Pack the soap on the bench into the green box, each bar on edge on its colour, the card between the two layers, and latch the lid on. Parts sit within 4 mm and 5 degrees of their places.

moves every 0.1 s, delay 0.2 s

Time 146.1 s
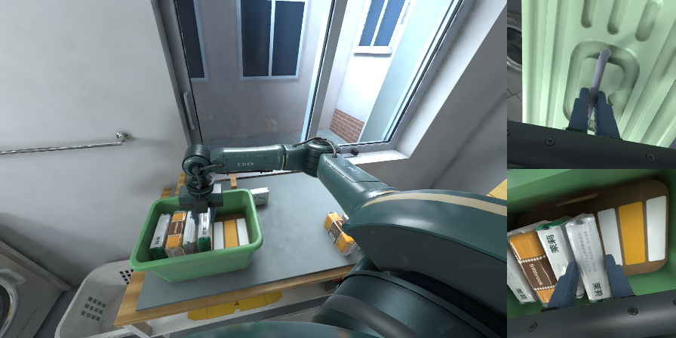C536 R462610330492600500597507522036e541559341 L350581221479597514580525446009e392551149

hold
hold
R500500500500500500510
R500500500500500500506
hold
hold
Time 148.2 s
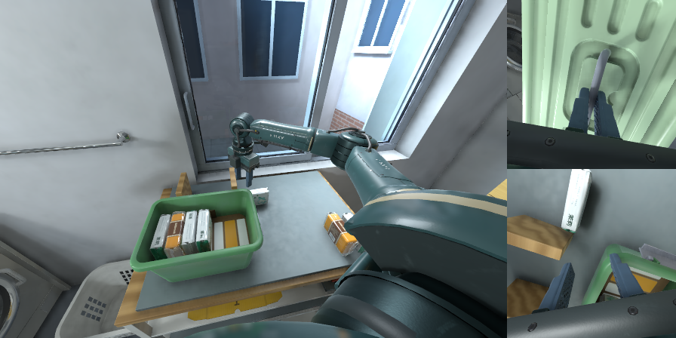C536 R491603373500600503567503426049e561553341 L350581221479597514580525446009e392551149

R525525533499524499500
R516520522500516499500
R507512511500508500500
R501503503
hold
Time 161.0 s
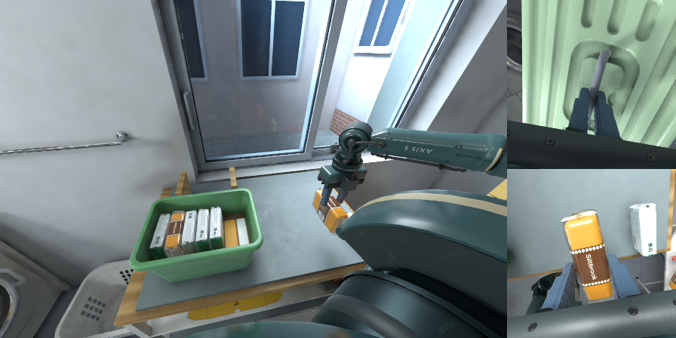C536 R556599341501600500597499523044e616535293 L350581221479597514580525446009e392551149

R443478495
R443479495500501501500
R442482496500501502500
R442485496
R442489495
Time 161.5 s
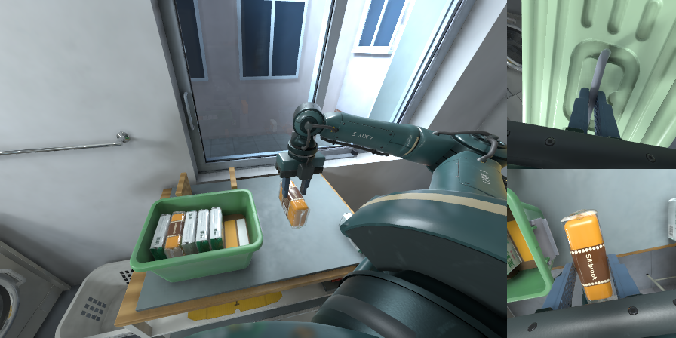C536 R525587338500600501597500522044e601545319 L350581221479597514580525446009e392551149

R441493495500500501500e444505532
R440496495e444502526
R442497494500500502500e445495520
R454498495e458493512 Le500502499
R469497497e471495506
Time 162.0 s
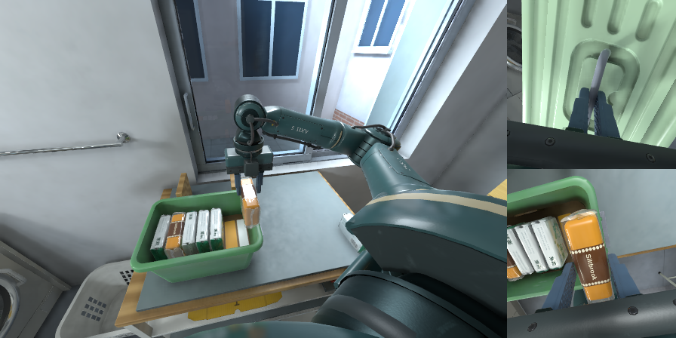C536 R493583335499600501598501522044e569549338 L350581221479597514580525446009e392550149

R485499498e486497503 Le500499501
hold
hold
hold
R501498500
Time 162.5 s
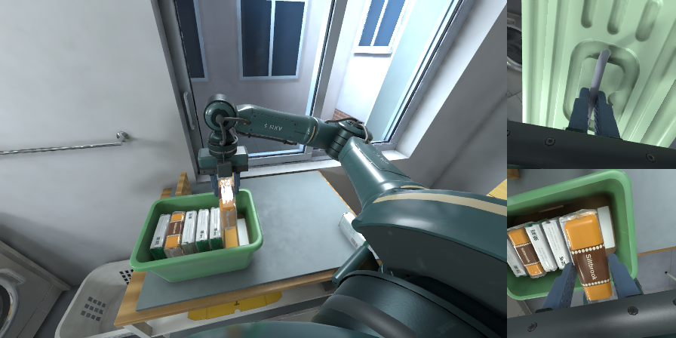C536 R481582334498600502598502522044e555547342 L350581221479597514580525446009e392551149

hold
hold
R501499500
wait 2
R500499500
hold
R500508500
R501524500
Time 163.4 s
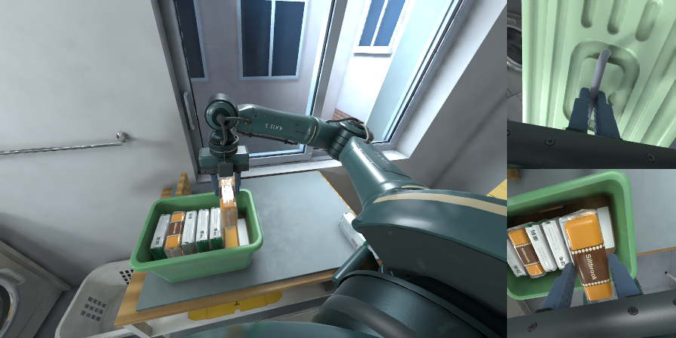C536 R481582334498600502598502522044e556547342 L350581221479597514580525446009e392551149

R502536500
R501540500
R500538500
R500532499
R499524499
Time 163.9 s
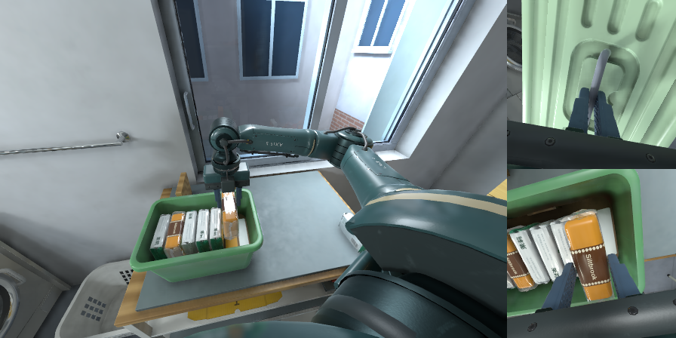C536 R481597334497600502597502522044e558553341 L350581221479597514580525446009e392551149

R497517499
R497510499
hold
hold
hold
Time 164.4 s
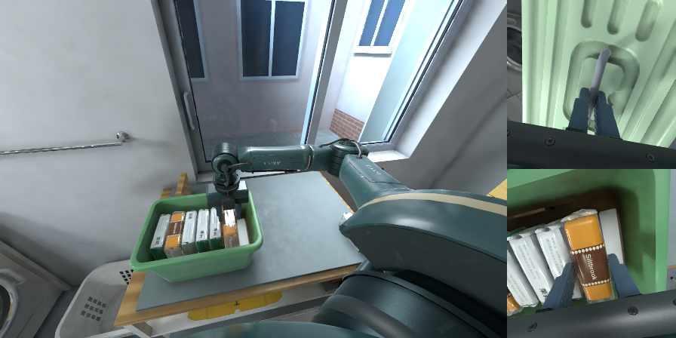C536 R481610334497600501597502522044e558559340 L350581221479597514580525446009e392551149

hold
R500500500500500500510
R500500500500500500506
hold
hold
R501498500
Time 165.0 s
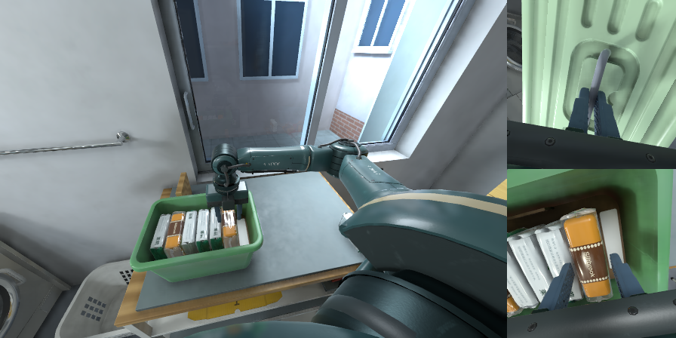C536 R480610334497600501597502522050e558559340 L350581221479597514580525446009e392551149

R504487500
R509476501
R520479503
R534487505
R548495506500500499500
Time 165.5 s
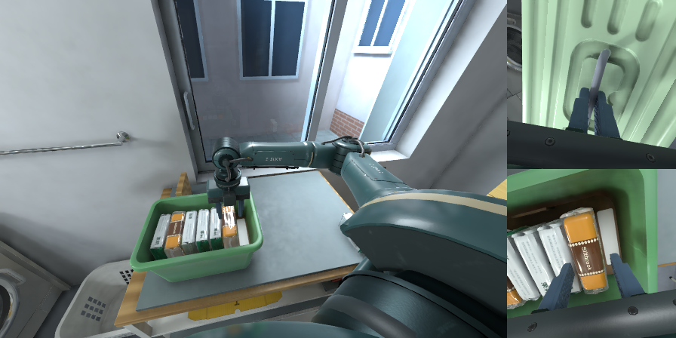C536 R482605334497600501597502522050e559557340 L350581221479597514580525446009e392551149

R557499506
R560501506
R561503507500499499500
R560505507
R560507507
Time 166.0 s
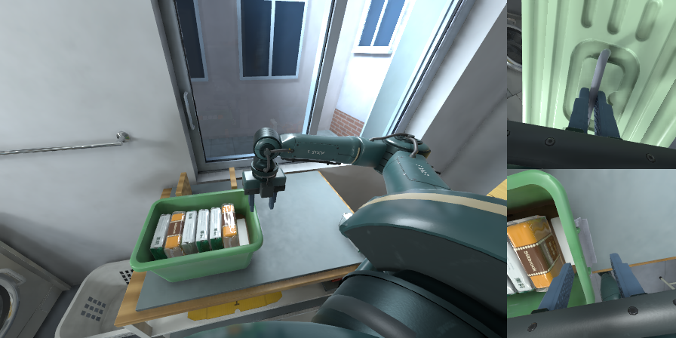C536 R509602338498600501597502522050e585551331 L350581221479597514580525446009e392551149

R560508507500500499500
R560509507500500498500
R560510507e527485458
R560510507e521485459
R559510507e516485463
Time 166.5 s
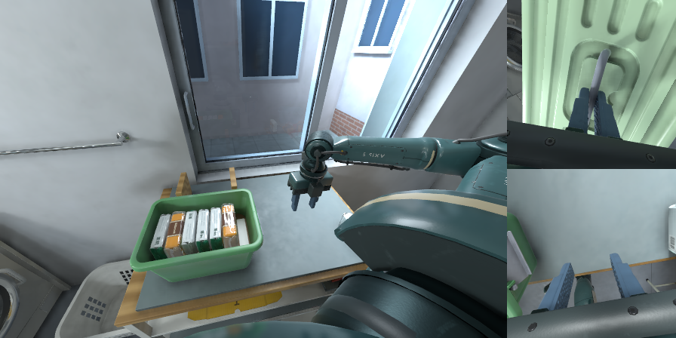C536 R542606342499600500597501523050e609541308 L350581221479597514580525446009e392551149

R560510507500499499500e511487469
R558509508500499499500e508489474
R556509507e505492480
R545507505e503494486
R531505503501500499500e502498491
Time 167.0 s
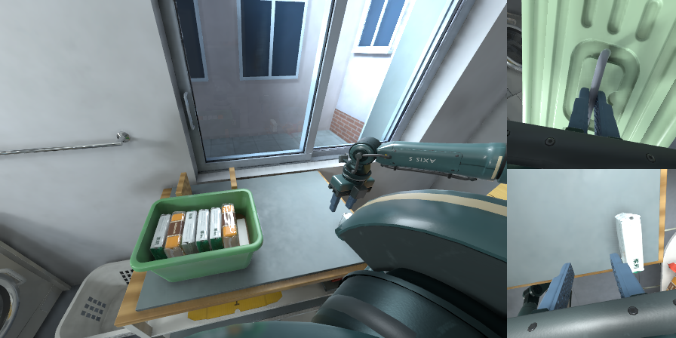C536 R574612346500600499597500524050e618533289 L350581221479597514580525446009e392551149

R516503502
hold
hold
hold
R500500500
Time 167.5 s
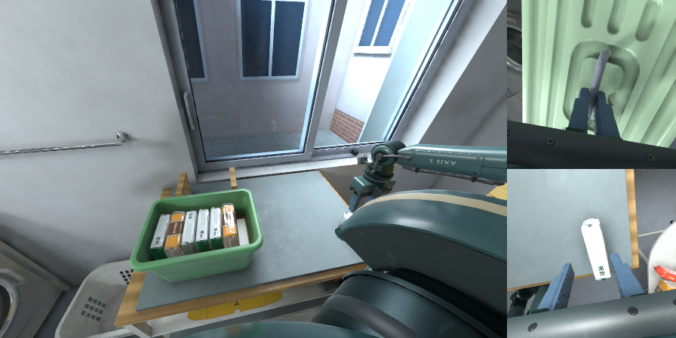C536 R589615348501600500597500524050e619532285 L350581221479597514580525446009e392551149

hold
R502506498
R505516493500499500500
R507521491
R506523492
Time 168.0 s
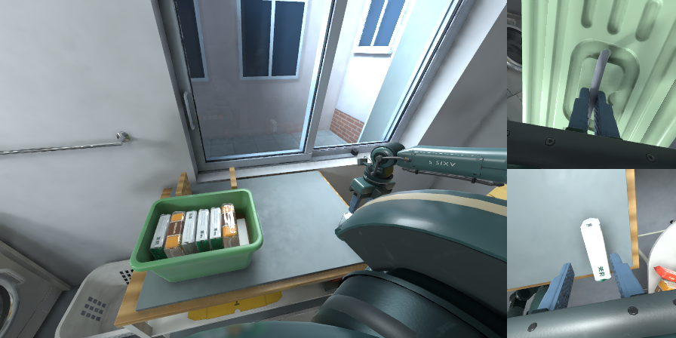C536 R589617348501600500597499524050e619532285 L350581221479597514580525446009e392551149

R504522495
R503520497499499500500
R502518498
R500516499500500500500
R500512500
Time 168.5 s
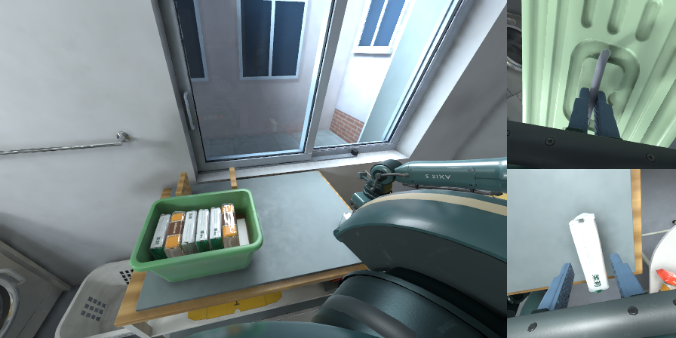C536 R592629344501600499597500525050e619532287 L350581221479597514580525446009e392551149

hold
R500501500
R500500500500500500460
R500500500500500500460
R500500500500500500460
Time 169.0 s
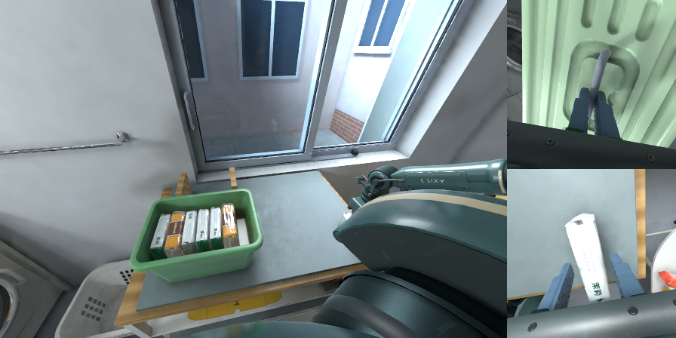C536 R592633344501600499597500525050e618533289 L350581221479597514580525446009e392551149

R500500500500500500461
hold
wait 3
R500481500
R499461500e505494479
R494448500e504493479
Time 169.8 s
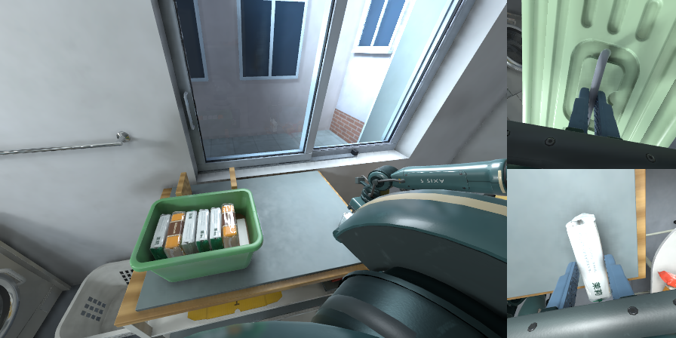C536 R592633344501600499597500525036e618533289 L350581221479597514580525446009e392551149

R485445499e502494485
R468454498e501499495
R452467497
R443475497500501501500
R441480497
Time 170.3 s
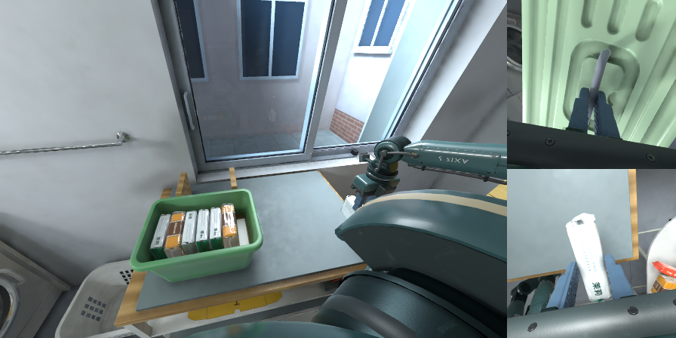C536 R585608344501600499597499525036e619530281 L350581221479597514580525446009e392551149

R441482496
R441482496500500501500
R440481496500501502500
R440481496
R440482496
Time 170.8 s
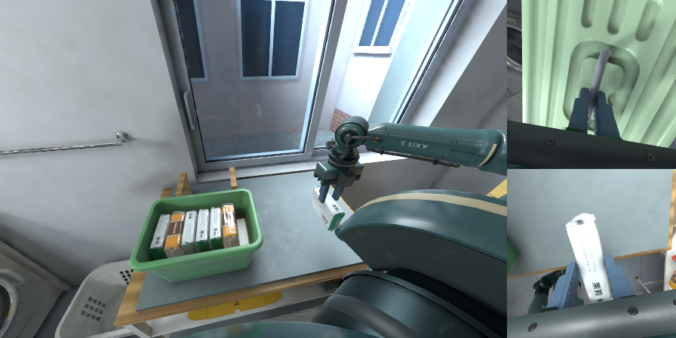C536 R553595341501600500597499524036e614536298 L350581221479597514580525446009e392551149

R441483496500501501500
R440485496e453516548
R439488496
R439491496500500501500
R440495495499501502500
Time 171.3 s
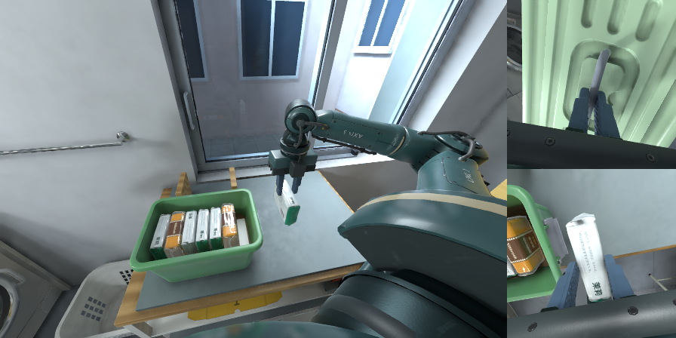C536 R520586339499600501597500522036e593547326 L350581221479597514580525446009e392551149

R453497496e457502519
R468499497500500501500e471494511
R483499498e487493505
hold
hold
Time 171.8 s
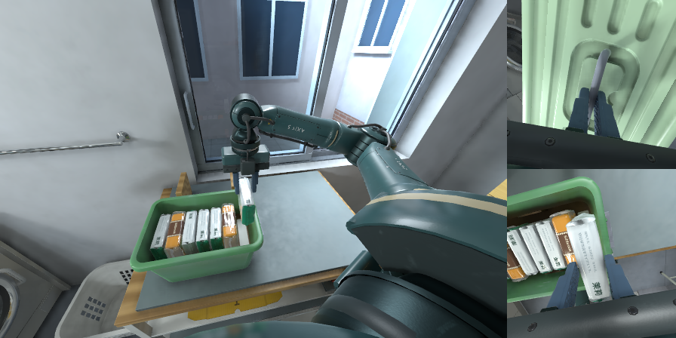C536 R492583336498600501598501522036e567549339 L350581221479597514580525446009e392551149

hold
R501515501
R501532501
R502540500
R501539499
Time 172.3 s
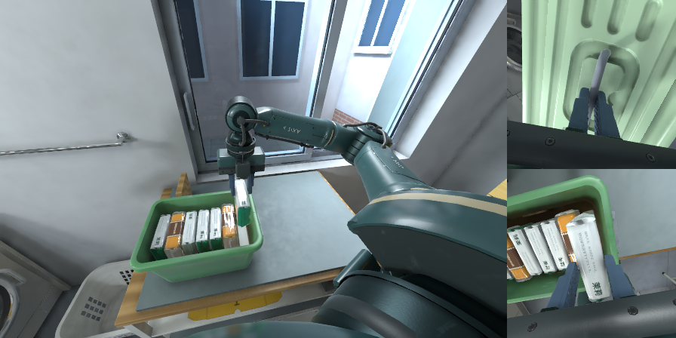C536 R491586336498600501598502522036e566550340 L350582221479597514580525446009e392551149

R500534499
R499527499
R499520499
R499514500
R499507500
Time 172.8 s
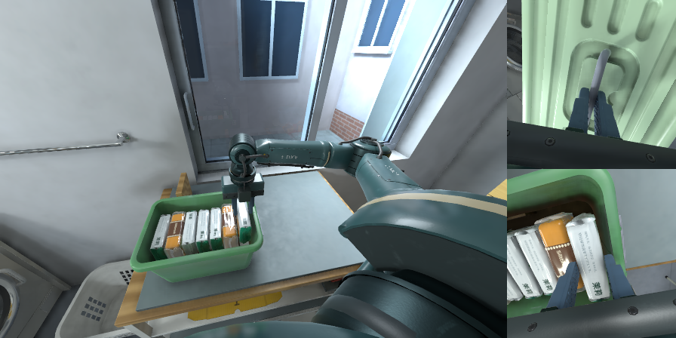C536 R491606336498600501598502522036e568557338 L350581221479597514580525446009e392551149

hold
hold
hold
R500499500500500500510
R500500500500500500506
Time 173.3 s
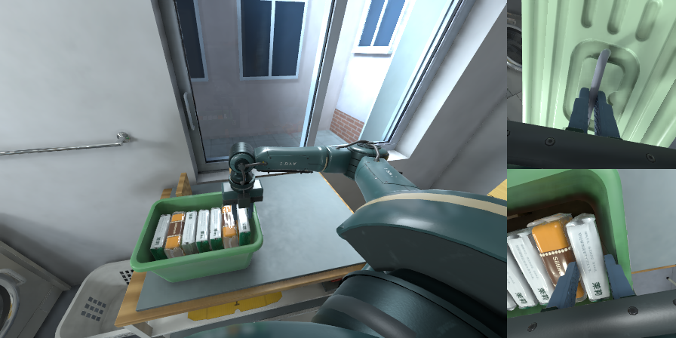C536 R491610336498600501598502522036e568559338 L350581221479597514580525446009e392551149

hold
hold
R498493500
R492481499
R479475497
